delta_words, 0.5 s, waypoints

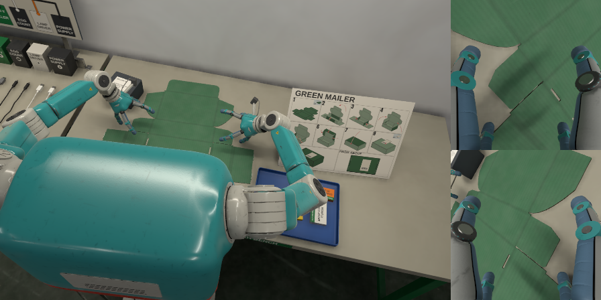R 93 1056 843, -65 64 41, 54 77 -35, 126, tips 0 -73 123, 72 0 123, 0 72 123, -72 0 123. L -276 1072 886, 47 88 2, 88 -47 3, 126, tips 0 73 123, 73 0 123, 0 -73 123, -73 0 123. Base. Camera 1983, 5 82 57, 100 -6 0

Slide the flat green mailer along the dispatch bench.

R down 19 tipaway 0t500500500i500500500m500502499r500500500 L down 19 tipaway 0 B500500500
